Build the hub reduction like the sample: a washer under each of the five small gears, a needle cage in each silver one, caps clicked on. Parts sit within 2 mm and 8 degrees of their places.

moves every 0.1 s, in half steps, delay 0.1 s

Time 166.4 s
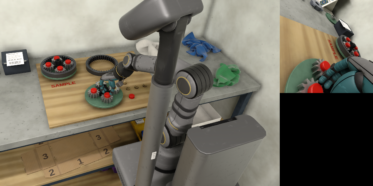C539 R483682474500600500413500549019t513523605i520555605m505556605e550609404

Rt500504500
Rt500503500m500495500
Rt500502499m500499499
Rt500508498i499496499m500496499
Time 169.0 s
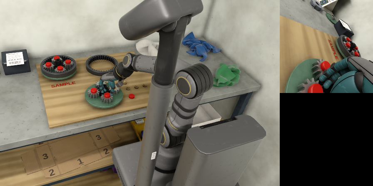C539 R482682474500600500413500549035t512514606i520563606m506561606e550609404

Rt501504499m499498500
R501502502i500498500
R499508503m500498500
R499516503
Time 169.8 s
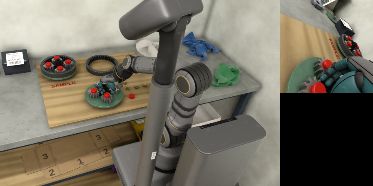C539 R482685474500600500413500549031t513518604i520561605m505561605e550609406

hold
hold
Rt500504500i500495500m500495500
hold
Rt500504500i500495500m500495500
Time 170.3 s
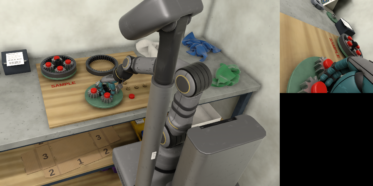C539 R482685474500600500413500549027t513519604i520559605m505559605e550609406

R498500501t500501500i500500499m500500499
Rt500501500i500501500m500501500
hold
R501498502t500503499i500499500m500499500
R501496502
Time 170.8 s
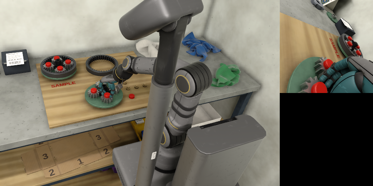C539 R482685474500600500413500549026t512519605i520558605m505558605e550609406

R501492502
R499490503
R499488503t500503500
R499486503
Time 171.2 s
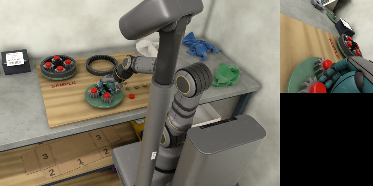C539 R482684474500600500413500549023t513520604i520556605m505556605e550609405

R501482502
R501478502i500499500
R501480502t500501500m500499500
Rt500499500i500501500m500501500
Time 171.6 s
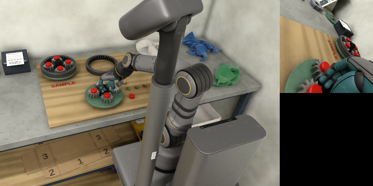C539 R482681474500600500413500549021t513523604i520556605m505556605e550609404

Rt500502500i500501500m500499500
Ri500500501
Ri500499500m500499500
Rt500500501i500499500
R509500506t500492501i500506500m500507501
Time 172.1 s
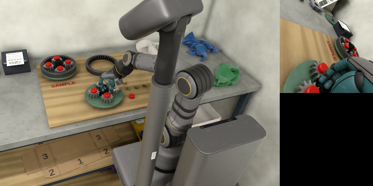C539 R482680474500600500413500549018t513524604i520556605m505555605e550609404

R523500513t500489500i500510500m500510500
R547500526m500509500
R571500541m500505500
R587504550t500497500
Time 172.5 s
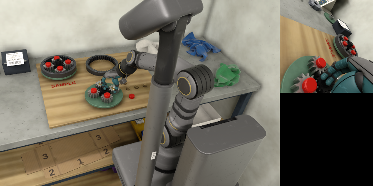C539 R487680477500600500413500549037t513515605i520565605m505565605e551609404

R596510553
R592522551
R585538547
R563546537
